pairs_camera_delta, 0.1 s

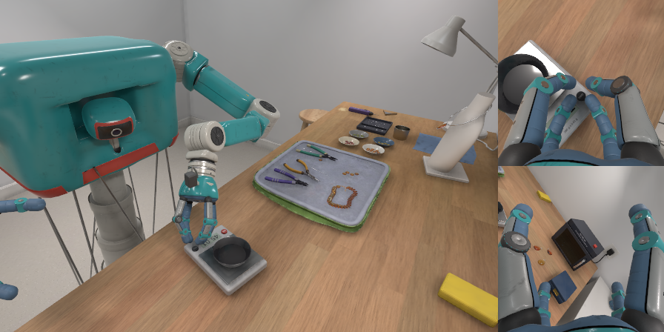R -275 84 301, 99 12 0, -6 48 -87, 126, tips 0 -73 123, 72 0 123, 0 72 123, -72 0 123. L -111 146 589, -7 97 -21, -72 -20 -66, 20, tips 0 17 123, 17 0 123, 0 -17 123, -16 0 123. Camera 480, 4 -86 -50

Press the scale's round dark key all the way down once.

R: position x=+0 y=+0 z=+0 | L: position x=+0 y=+0 z=+0 grip=-1 thumb thumb_x=+0 thumb_y=+0 thumb_z=+0 index index_x=+0 index_y=+0 index_z=+0 middle middle_x=+0 middle_y=+0 middle_z=+0 ring ring_x=+0 ring_y=+0 ring_z=+0
